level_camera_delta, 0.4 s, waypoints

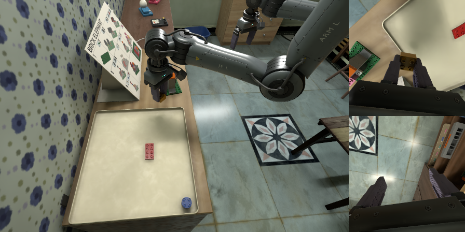R 355 482 854, 0 100 0, -89 0 -45, 94. L -44 489 482, 0 100 -1, -63 -1 -77, 30. Base. Camera 609, 2 79 61, 100 -3 0

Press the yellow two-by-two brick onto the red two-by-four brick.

R500500500 L515485647501546500470 B500500500
